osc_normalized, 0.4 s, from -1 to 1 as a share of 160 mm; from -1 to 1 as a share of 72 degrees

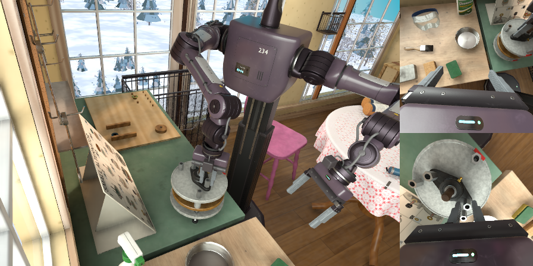R 511 95 171, 0 0 -100, -34 94 0, 26. L 492 393 259, 44 -36 -83, -64 -77 -1, 110. Base. Camera 1115 415 836, -70 -43 -57, -59 80 11

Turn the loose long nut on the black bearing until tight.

[-0.001, 0.004, 0.001, -0.001, 0.000, 0.086, 0.53, 0.000, 0.000, 0.000, 0.000, 0.000, 0.000, -1.00, 0.000, 0.000, 0.000]
